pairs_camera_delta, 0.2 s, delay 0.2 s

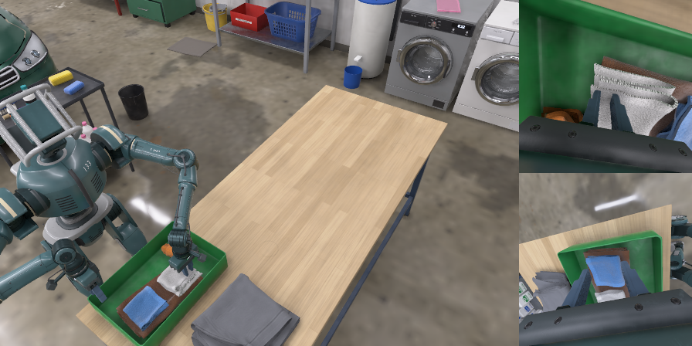R -537 403 1270, 25 80 55, -76 -18 62, 51. L -279 381 1497, 3 72 69, -58 58 -57, 18. Base. Camera 1350, -4 -72 -69

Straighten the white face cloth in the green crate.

R: position x=+0 y=+0 z=+0 | L: position x=+2 y=-7 z=-6 rotation rx=-0.4 ry=-0.1 rz=-0.6 grip=+7 | base forward=+0 left=+0 turn_left=+0.0
